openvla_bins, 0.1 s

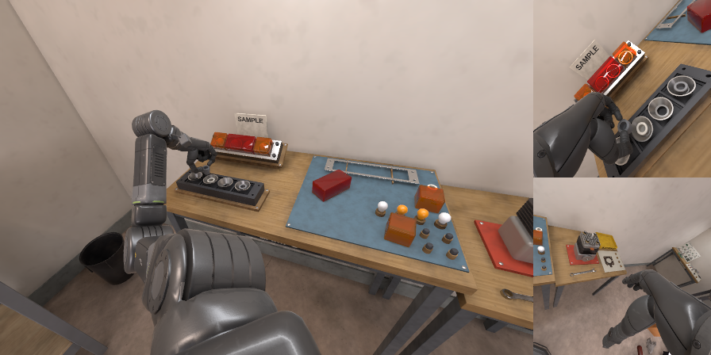R 405 93 73, 7 79 60, 93 -27 25, 96, tips 15 -12 123, 21 106 124, 4 106 125, -13 107 122, -28 104 102. L -207 -30 737, 8 79 61, -59 53 -61, 10, tips 18 -28 107, 18 -64 108, 6 -43 68, -10 -41 61, -22 -41 55. Base. Head 69 36. Camera 485, -7 -79 -61

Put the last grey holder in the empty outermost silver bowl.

128 128 128 128 128 128 255 128 128 128 128 128 128 128 128 128 128 128 128 128 128 128 119 132 132 128 128 128 17 128 128 128 128 128 128 128 128 128 128 128 128 128 128 128 128 128 128 128 128
